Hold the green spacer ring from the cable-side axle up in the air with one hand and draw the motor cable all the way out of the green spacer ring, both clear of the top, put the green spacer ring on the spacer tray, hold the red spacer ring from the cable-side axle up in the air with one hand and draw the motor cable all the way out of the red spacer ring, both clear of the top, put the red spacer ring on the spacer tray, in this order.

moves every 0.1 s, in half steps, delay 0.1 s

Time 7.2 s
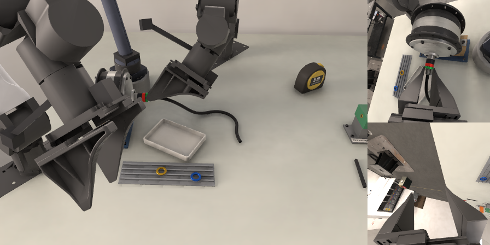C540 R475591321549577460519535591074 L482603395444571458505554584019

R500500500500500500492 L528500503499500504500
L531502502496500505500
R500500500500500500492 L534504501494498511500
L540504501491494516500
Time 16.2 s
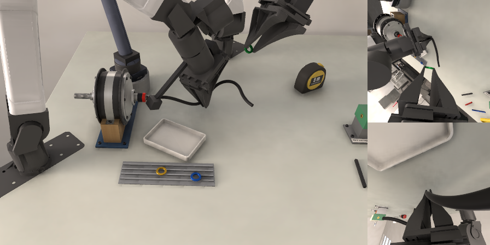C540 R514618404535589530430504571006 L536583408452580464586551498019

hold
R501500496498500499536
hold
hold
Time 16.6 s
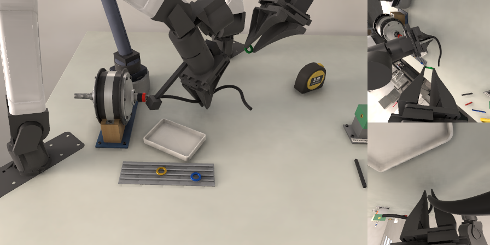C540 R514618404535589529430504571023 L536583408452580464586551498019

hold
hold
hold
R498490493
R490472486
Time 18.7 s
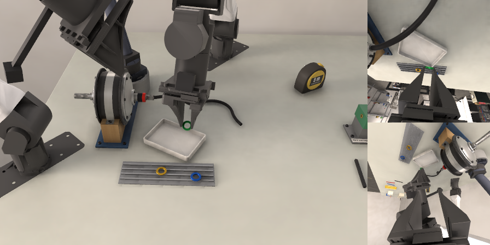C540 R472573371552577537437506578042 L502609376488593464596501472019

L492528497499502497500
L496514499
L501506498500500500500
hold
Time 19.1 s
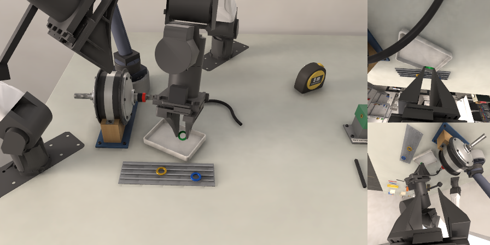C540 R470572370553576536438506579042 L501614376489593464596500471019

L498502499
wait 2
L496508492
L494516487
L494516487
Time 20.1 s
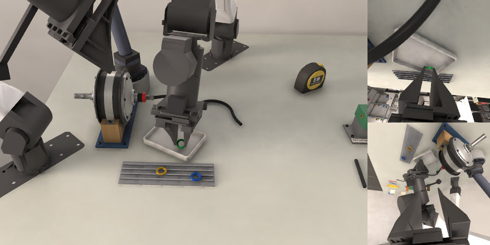C540 R470572370553576536438506579042 L499618374489593464596500471019

L500504500
hold
hold
L499504502500500500513
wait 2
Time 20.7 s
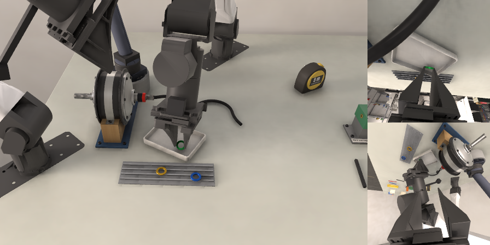C540 R470572370553576536438506579042 L499618373489592463596500471029

hold
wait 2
L497476501500498500500
L496450501499494504500
L485418499496478520500
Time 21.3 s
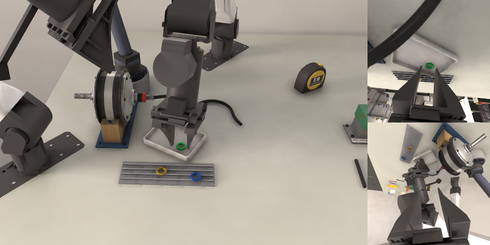C540 R470572370553576536438506579042 L499616374489592464596500471032

L473400499494460536500
L465394503496446551500
L466398508498438558500
L468412515504436565500
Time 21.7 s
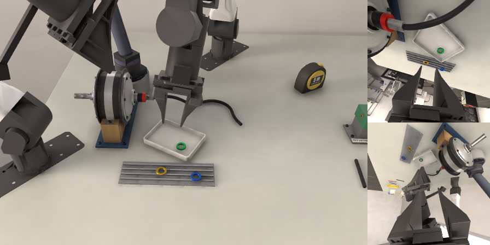C540 R470572370553576536438506579042 L495600373480588457598519492032

L470428522510438566500
L473452529518440567500
L477476537525440565500
L484506549534442564500
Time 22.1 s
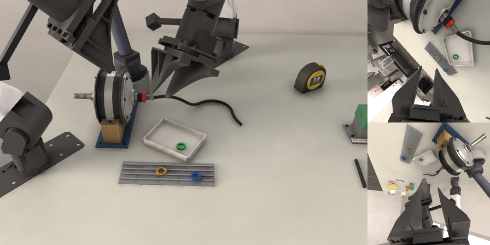C540 R470572370553576536438506579042 L489586378462578450573559535032

L489530558541444562500
L494550568546448559500
L498562571547452556500
L486566556541462543500
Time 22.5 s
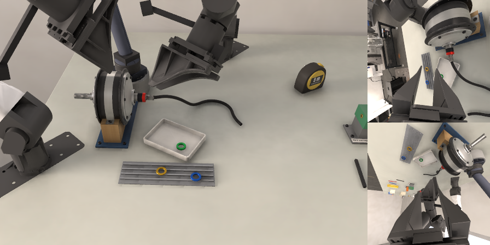C540 R470572370553576536438506579042 L487591387451573453534566567032

L472560533529474528500
L466544512516484516500
L469532504
L480518504
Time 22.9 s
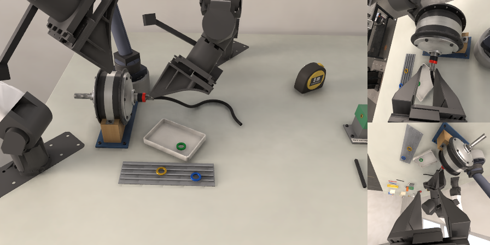C540 R470572370553576536438506579042 L483602394444571457505555584032

hold
hold
L498502499
hold
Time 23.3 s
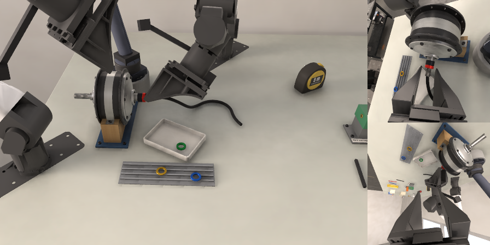C540 R470572370553576536438506579042 L481604395444571458505554584032

hold
hold
L498500499500500500495
hold
L498500499499500502495
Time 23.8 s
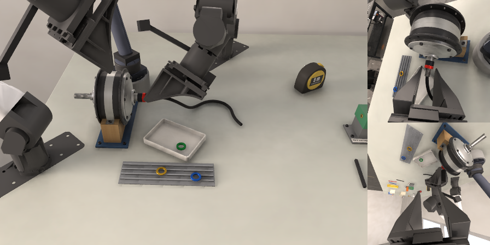C540 R470572370553576536438506579042 L481604395444572458505553584027

L498498499499500502495
L498498499499500502495
L498498499500500500495
L497500501500502500495
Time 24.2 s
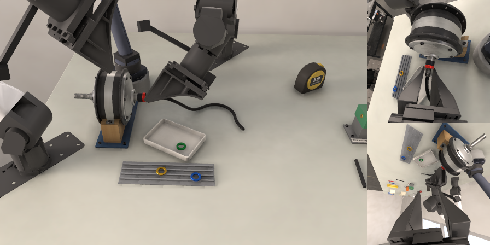C540 R470572370553576536438506579042 L481604394444571458504553584019

hold
hold
L508498503500502500492
L518498502
L526500504497500501500
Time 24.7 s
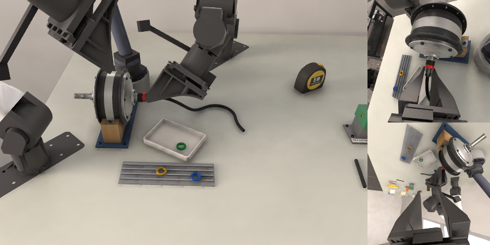C540 R470572370553576536438506579042 L482604394444571458504553584019

L530502506497498501500
L532502506496492505500
L531504508493486508500
L534504513488474511500
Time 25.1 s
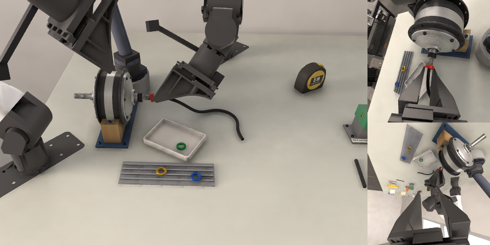C540 R470572370553576536438506579042 L487604394445569453499556583019

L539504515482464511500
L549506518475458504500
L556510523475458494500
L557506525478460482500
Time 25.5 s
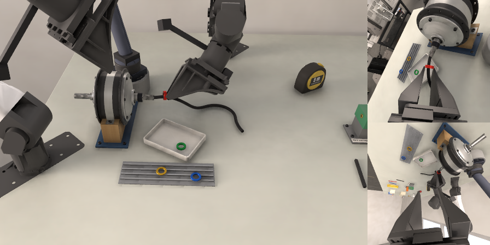C540 R470572370553576536438506579042 L494604396452560436481564574019

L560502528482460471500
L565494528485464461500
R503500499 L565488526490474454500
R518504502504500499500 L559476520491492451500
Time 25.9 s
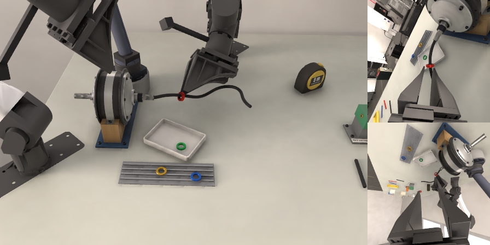C540 R470572370553576536438506579042 L503603401477554419476577559020

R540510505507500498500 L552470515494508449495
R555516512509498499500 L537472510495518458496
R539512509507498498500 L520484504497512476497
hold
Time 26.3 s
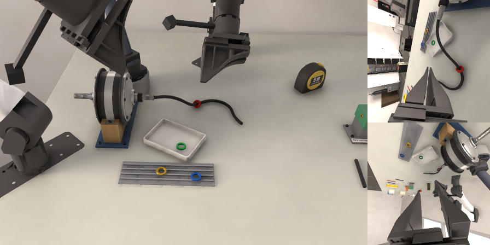C540 R475573371554575539438504579042 L513598404492554416501584554004

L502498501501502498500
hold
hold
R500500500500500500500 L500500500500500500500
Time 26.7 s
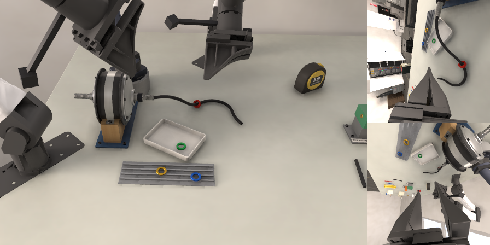C540 R478574372554574540438503579042 L514597404493554416505584554000

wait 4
L500500500501502498530
L496498501500512487500
L491496503502526475500
L485496506501542458500
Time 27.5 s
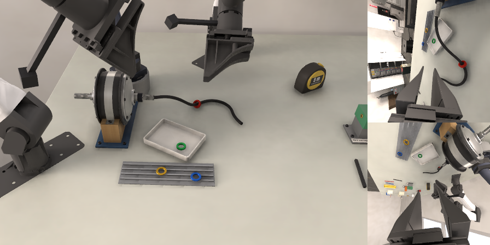C540 R478574372554574540438503579042 L514597404492554416509584553030

L483496507502552450500
L487498508500558443500
L489500509500562443500
L491506508497564444500
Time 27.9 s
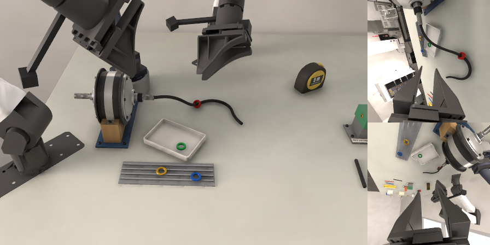C540 R478574372554574540438503579042 L511596405484558420548575545030

L495510509497566446500
L497516509496566448500
L499520510495568450500
L501526511495570452500
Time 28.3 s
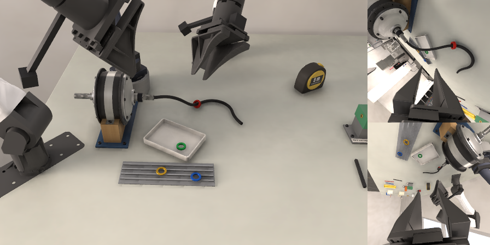C540 R478574372554574540438503579042 L510598406473564428584552515030

L503532509494572454500
L503538509495572458500
L503540509494572462500
L503544511493574464500
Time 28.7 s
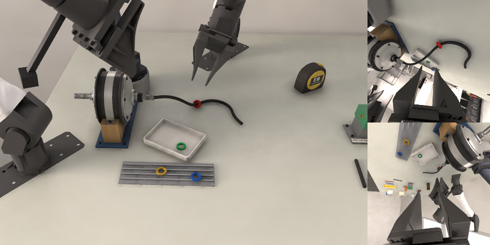C540 R478574372554574540438503579042 L510603408463571440593524472030

L503544511492574468500
L501538509494564475500
L498530506493550483500
L499518504497530491500
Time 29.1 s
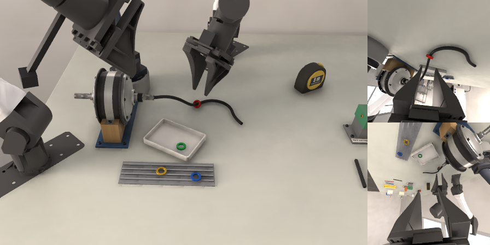C540 R478574372554574540438503579042 L511612410454578457571503430030

L499508504499514496500
hold
hold
L500502500
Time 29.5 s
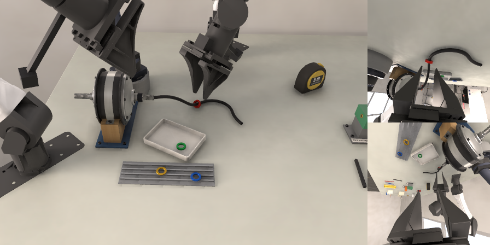C540 R478574372554574540438503579042 L511613411453579461564500423030

hold
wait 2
L496506499500508500500
L492514497499514502500
L491522497499518502500
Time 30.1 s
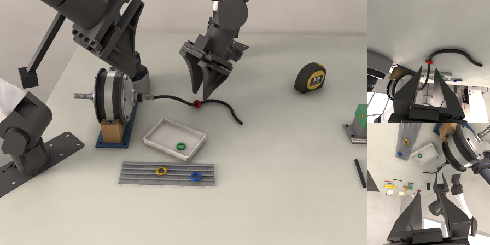C540 R478574372554574540438503579042 L510614410452579462562500422030

L489526496499518502500
L491524495500514500500
L494520494
hold
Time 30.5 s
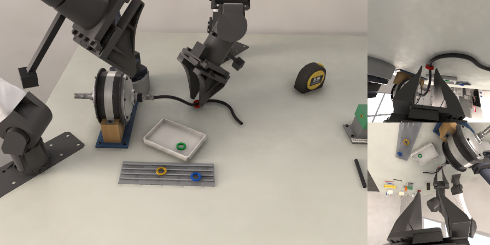C540 R478574372554574540438503579042 L509618410448579467555501416030

hold
hold
hold
L498502499498500499495
hold
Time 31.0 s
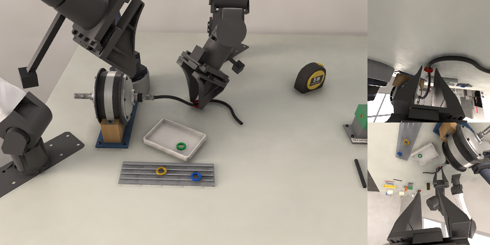C540 R478574372554574540438503579042 L508619409448579467554501416030

L500500500500500500495
hold
L500500500500500500495
hold
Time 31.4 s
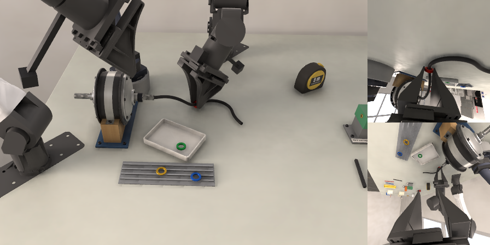C540 R478574372554574540438503579042 L508620409448579467554500416020

hold
hold
L498500499500500500495
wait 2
L504496499503500491492
L508490501505498478500
L512484502509496467500
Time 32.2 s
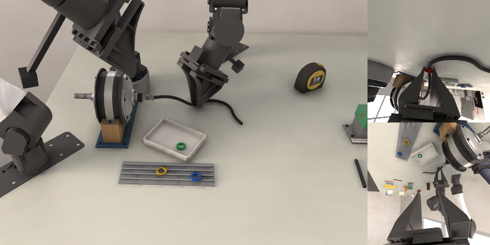C540 R478574372554574540438503579042 L509619409451581468554499416019

L516480503512496458500
L518478504512498451500
L520476504511500447500
L520474502508504446500
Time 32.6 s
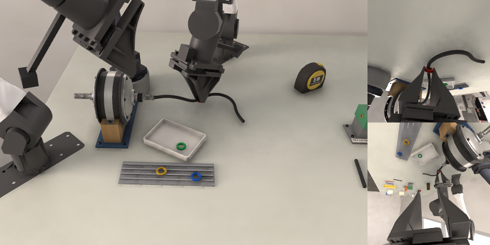C540 R478574372554574540438503579042 L511616410475593473554490416019

L520474502506506445500
L518474502503510446500
L518472502501512446500
L517472499497514446500
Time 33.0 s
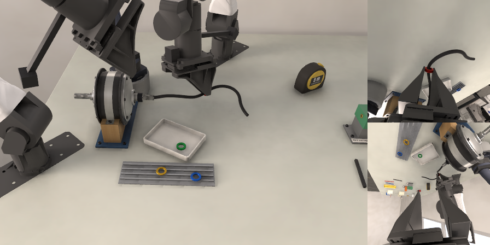C540 R478574372554574540438503579042 L515610411512597477542474413019

L517472499494518448500
L516472497491522451500
R502502501 L516472495488524454500
R516506508503500503500 L515472492485528455500
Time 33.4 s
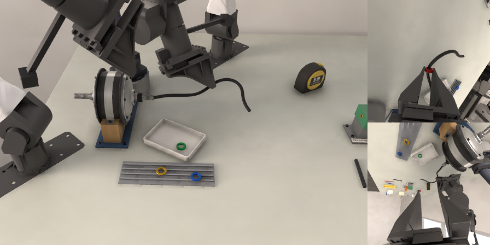C540 R478574372554574540438503578042 L518605411538587469519460411019

R535512514506498506500 L515472492482532458500
R556524527511498510500 L515474492479536461500
R572534538515496513500 L516474490477538467500
R580546550516496516500 L516476490475540473500
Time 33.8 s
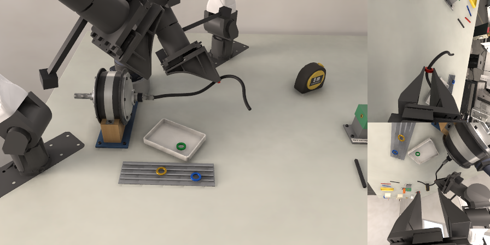C540 R485577375550574544438496578042 L521601410549573452492449414019

R584556557515496518500 L516478490473544480500
R578562564515496518500 L516482490473546487500
R570566568515494518500 L514486490475544494500
R558566568515494518500 L511488491480538498500
